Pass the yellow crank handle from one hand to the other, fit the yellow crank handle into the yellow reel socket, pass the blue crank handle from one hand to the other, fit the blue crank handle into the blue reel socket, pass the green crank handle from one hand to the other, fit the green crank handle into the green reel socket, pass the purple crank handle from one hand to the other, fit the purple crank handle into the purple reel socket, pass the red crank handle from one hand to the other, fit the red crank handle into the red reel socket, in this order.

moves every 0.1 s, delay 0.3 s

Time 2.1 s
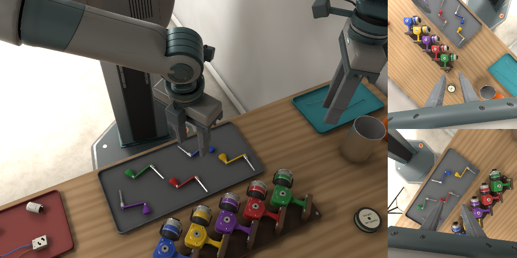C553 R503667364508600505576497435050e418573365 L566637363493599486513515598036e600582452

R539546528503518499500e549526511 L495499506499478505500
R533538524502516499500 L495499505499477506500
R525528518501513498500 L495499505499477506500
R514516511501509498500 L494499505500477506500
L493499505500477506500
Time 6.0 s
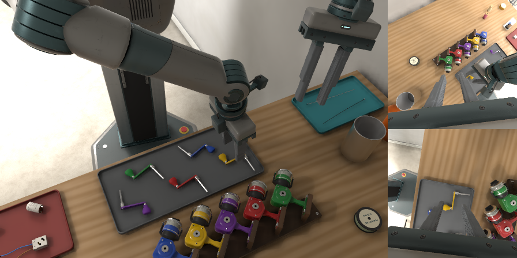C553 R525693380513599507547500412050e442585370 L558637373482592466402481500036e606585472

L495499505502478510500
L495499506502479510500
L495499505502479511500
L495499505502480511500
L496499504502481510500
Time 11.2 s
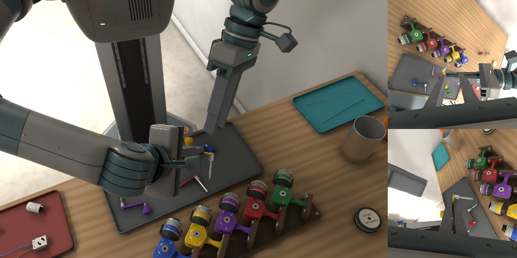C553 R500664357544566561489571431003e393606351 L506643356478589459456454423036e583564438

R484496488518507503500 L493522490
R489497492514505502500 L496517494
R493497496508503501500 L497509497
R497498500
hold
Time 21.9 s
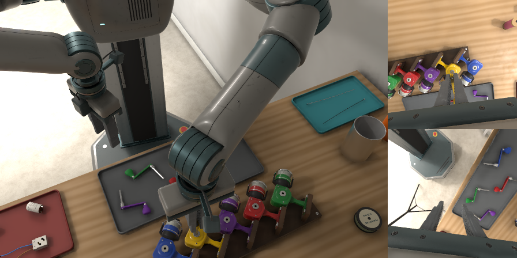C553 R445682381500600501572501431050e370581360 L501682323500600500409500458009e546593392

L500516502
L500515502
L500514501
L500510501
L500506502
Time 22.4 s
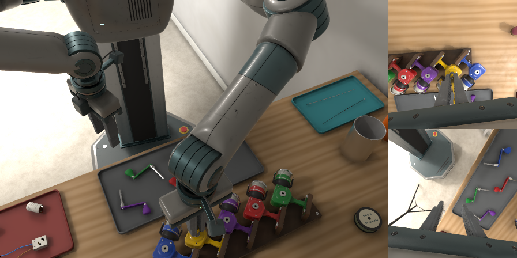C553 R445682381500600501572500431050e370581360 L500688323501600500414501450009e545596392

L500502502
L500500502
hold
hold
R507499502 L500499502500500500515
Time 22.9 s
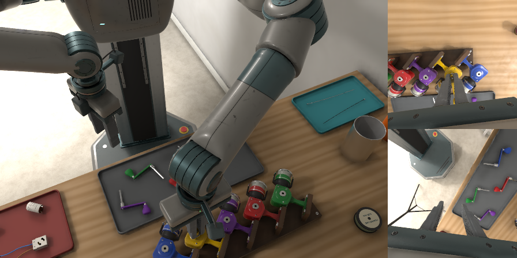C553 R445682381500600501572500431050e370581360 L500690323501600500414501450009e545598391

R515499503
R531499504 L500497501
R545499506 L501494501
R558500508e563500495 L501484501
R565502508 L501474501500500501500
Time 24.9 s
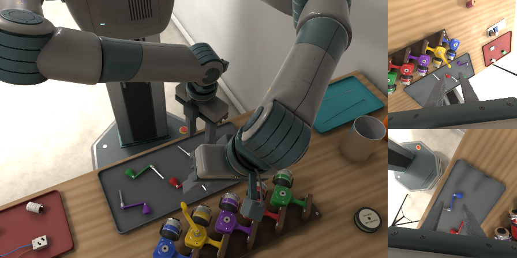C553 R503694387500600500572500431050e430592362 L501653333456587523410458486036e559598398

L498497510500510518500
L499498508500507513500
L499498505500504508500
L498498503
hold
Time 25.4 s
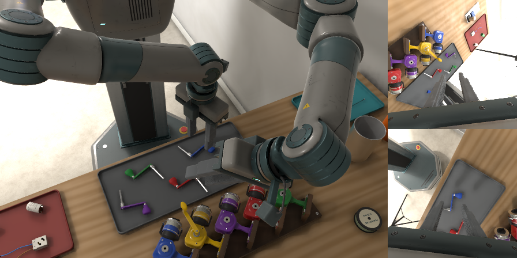C553 R503694387500600500572500431050e430592362 L501652337440573531423437499036e563607399

hold
hold
hold
hold
hold
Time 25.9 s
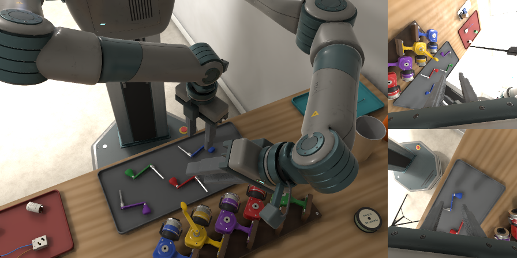C553 R503694387500600500572500431050e430592362 L501652337437570533426433500036e563609399

L498499502
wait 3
R498504501500500500474
R498509501
R498518501499499500500
R498523501
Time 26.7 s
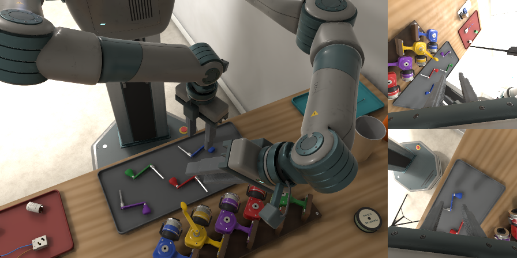C553 R503694387500600500572500431048e430592362 L501652337437570533426433500036e563609399

R498525501
R498523501500500500500
R499516500 L498499501
R499510501
R499504501
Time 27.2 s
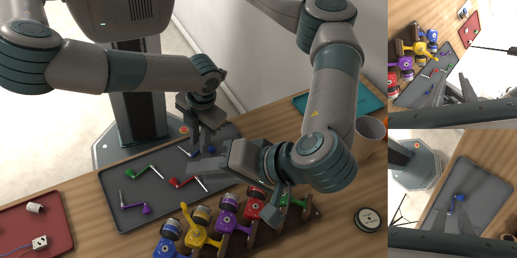C553 R503703387500600499573500431024e431598361 L501652337437570533426433500036e563609399

hold
hold
R499499501500500500476
hold
hold
hold
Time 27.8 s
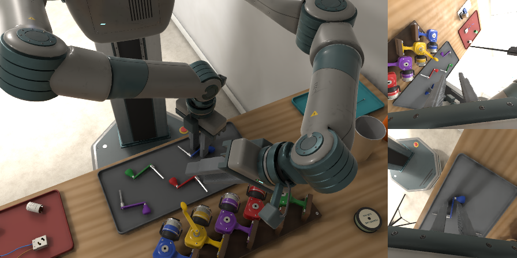C553 R503706387500600500573500431024e432600361 L501652337437570533426433500036e563609399

hold
hold
hold
hold
R498500500
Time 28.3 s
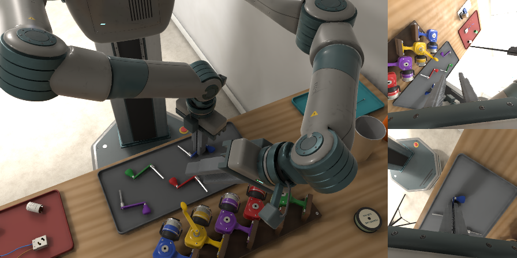C553 R503706387500600500573500431003e432600361 L501652337437570533426433500036e563609399

hold
hold
hold
R498494501
R498487500500500499500e498492501
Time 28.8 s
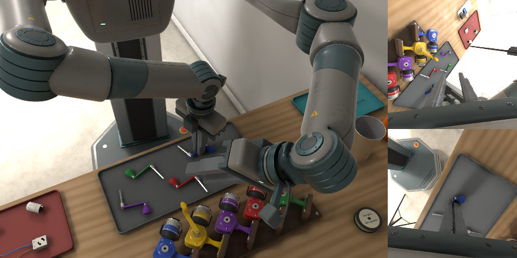C553 R503706387500600500573500431003e432600361 L501652337437570533426433500036e563609399

R498475497500499497500
R497466493500497493500
R495458485500494488500
R492453477500491483500 L497499502
R490448471499490480500 L492502504e497498498
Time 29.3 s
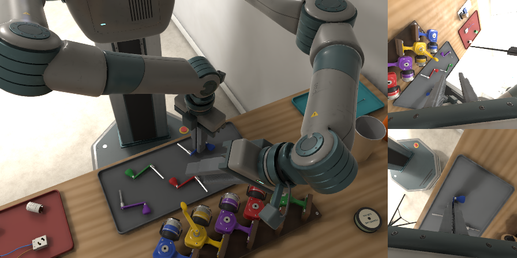C553 R503699386503600500573498432003e428595360 L501652337437570533426433500036e563609399

R489445467498489479500 L488505507500501499500e498501499
R489443466497489479500 L486509508e498503499
R489445465497490478500 L488512508
R489452465496490478500 L492510506
R489462465496490478500e433520499 L495506503
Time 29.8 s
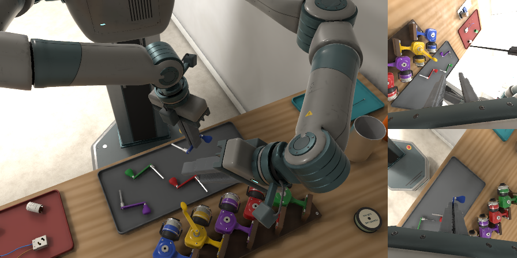C553 R499675372534594501579472445003e399589355 L497654339438571533425434501036e563608399

R489475465495490478500e439529500
R489485465494491478500e443535502 L499500501
R490492468494492478500
R491495472494493480500 L500499502
R494496480495495485500
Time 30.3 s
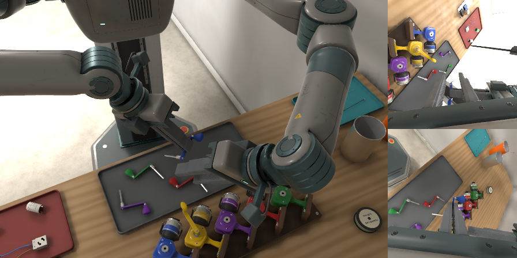C553 R495662358559580502573447458003e370597355 L496656340438571533425434501036e564609399

R496497488496497490500
R499498495
hold
R500500501500500499500
hold
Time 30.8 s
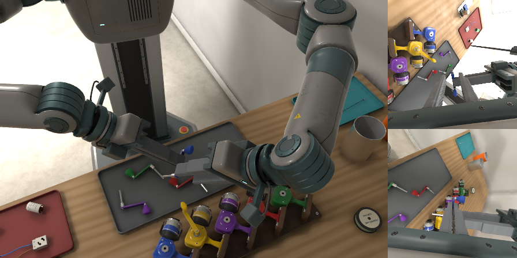C553 R492661349575566502563430467003e357608356 L495656340438571533425434501036e564610399

hold
R500499502
hold
R501498502
R502498503 L501499502
hold
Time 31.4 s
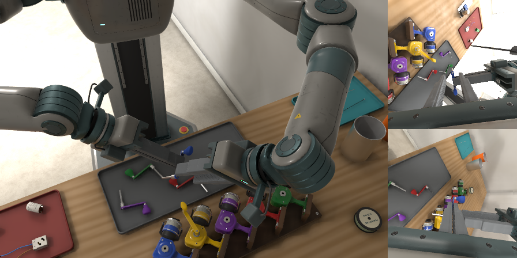C553 R492661349576566502562429467003e357609356 L496656340438571533425434501036e564610399

hold
hold
hold
L497501503499499500486
L494504505
L490510508
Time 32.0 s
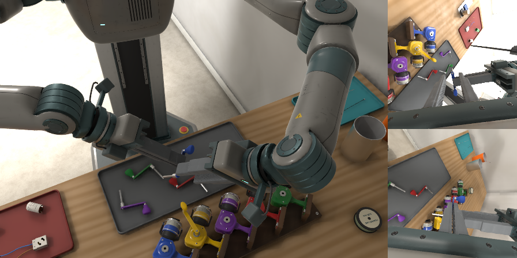C553 R493661350575566502562429467003e357609356 L496656340438571533425434501036e564610399

L487514509
L486516509
L487514508
L490509506
L494505505
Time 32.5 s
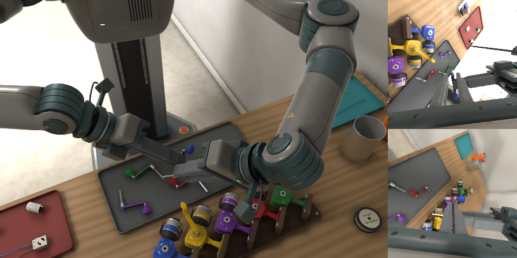C553 R493661350575566502562429467003e357609356 L491662343437571532425434501022e566612400

hold
hold
hold
L500499501500500500478
hold
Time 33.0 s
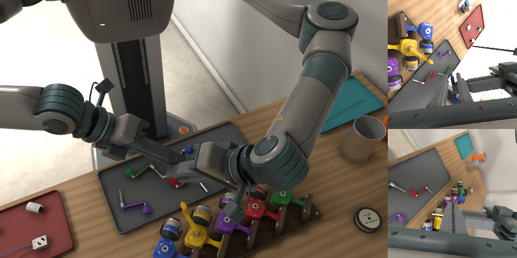C553 R493661349575566502562429467003e357609356 L489664344437571532425434501022e566613400

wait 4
R500499502500500500517
R499498502
R497497502
R494494502
R487488501
R481482501500500501500 L501500501500500499500
R480484503502501503500 L499499499499500497500
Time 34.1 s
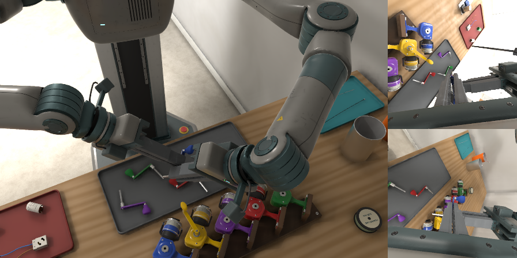C553 R492661349575566502562429467003e357609357 L489664344437571532425433500009e566613400

R483490506504502507500 L498500496498499494500
R484497511507505512500 L497501489495499489500
R483502515509507516530e512473500 L497503482493498484500
R481507518509508519500 L496503476491497480500
R480513520509509520500 L494504472490496478500
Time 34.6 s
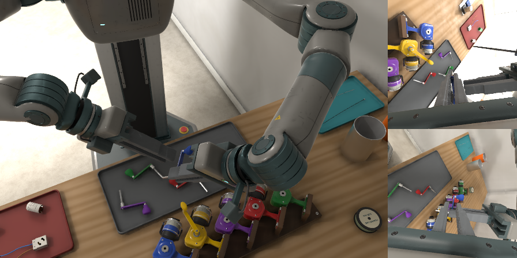C553 R485655350572569503565433464020e352604359 L489664343440574531422437501009e564611399

R478526520509509521500 L494506470489496477500
R478538520509510521500 L494509469489496477500
R478548519508510521500e526496493 L494513469489496478500
R478553520507511521500e529499492 L494515469489496479500
R478555520506511521500e532500492 L495517472489496479500
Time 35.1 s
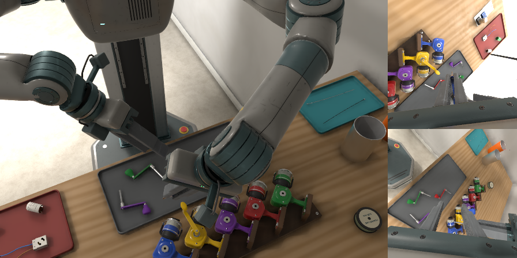C553 R477662358551586506575459448050e359594358 L487666331464591519407463504009e550600393

R478554520505511521500e535505491 L497516476489497480500
R481546517504511520500 L498516483491497485500
R484536514503510517500 L500513489494498490500
R490523509501507512500 L501510496497499495500
R495512506501503507500
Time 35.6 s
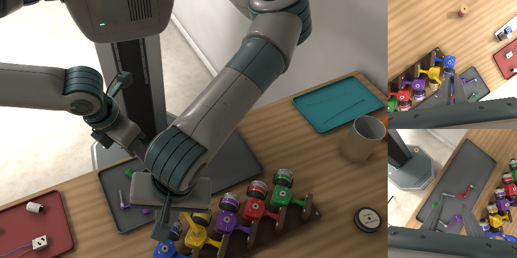C553 R467685366523597509573489433050e372594355 L485674318494600503400494501009e533595388

R498504503500501503500
L500499502
hold
hold
R501499501 L500499501
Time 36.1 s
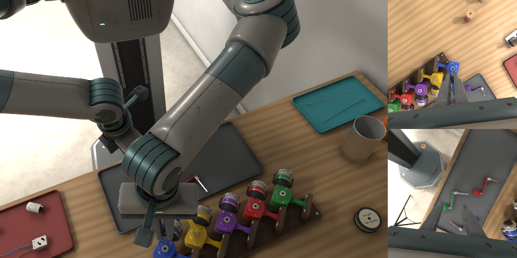C553 R463693368510599509568500427050e378595354 L485677316500600499400500500009e531595387

hold
hold
hold
R501499500
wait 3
L500501499
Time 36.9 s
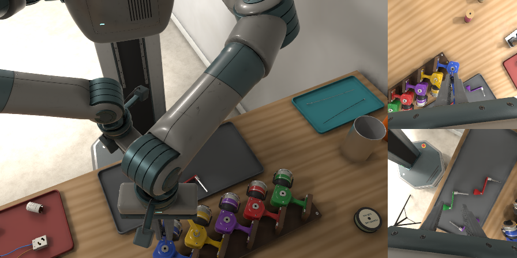C553 R464693368510599509568500427050e378595354 L484677316500600500400500500009e531596387

L499503497
L499505497
L499505498
L499505500
R500499502 L500504501
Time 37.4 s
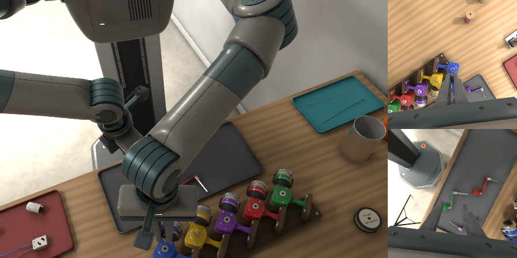C553 R464693368510599509568500427050e378595354 L484678315500600500400500500009e530597387

L500504502
L500503501500499500500
L500503500500493500500
L500502500500486500500
L501502501499480500500
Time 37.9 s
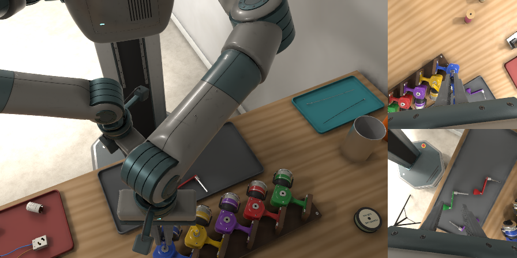C553 R464693368510599509568500427050e378595354 L484680315500600500400500500009e529598386

L503500502499478500500
L502499503499478500500
L501499504500478499500
L501499502500503500500
hold
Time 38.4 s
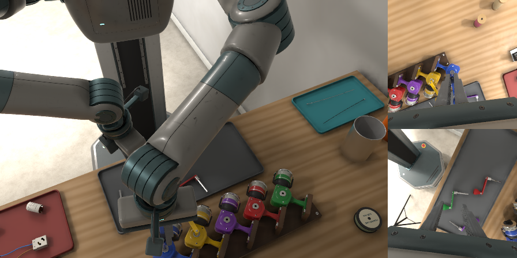C553 R463693368510599509568500427050e378595354 L484681315500600499404499472010e529598386

hold
hold
hold
L501502502500505500500
L501506502500509500500
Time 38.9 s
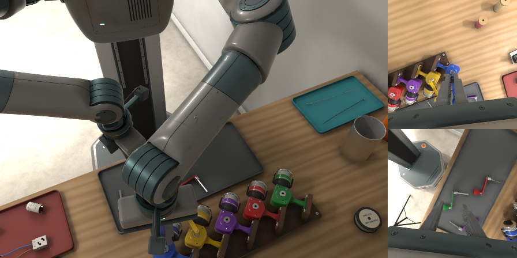C553 R464693368510599509568500427050e378595354 L484681315500600499403499478009e530598386

L501512502500510500500
L501515502500508500500
L501516502500505500500
L501516502
L501515502
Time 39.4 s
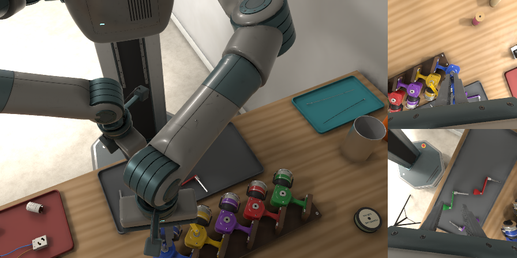C553 R464693368510599509568500427050e378595354 L484684315499600499401499488009e530600386

L501515502
L501511502
hold
L501502502
L501500502
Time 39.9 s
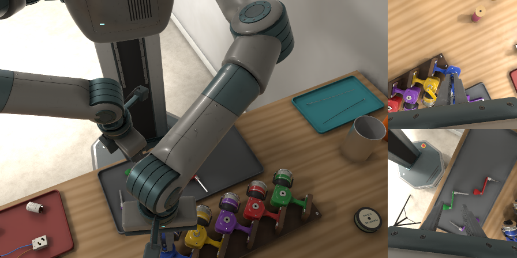C553 R464693368510599509568500427050e378595354 L484690315499600499401499490009e530604385

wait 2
R501503502500500500474 L501499502501500500515
R502509502
R503518503500499500500 L500497501
R503524504 L500494501
R503525504 L500484502
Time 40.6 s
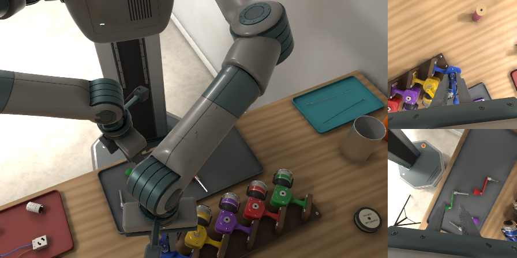C553 R464694368510599509568500427024e378596354 L484690315499600500401499490024e530604385

R502522504 L500474502
R502516503 L500468502
R501510502 L501469502
L501479502
hold
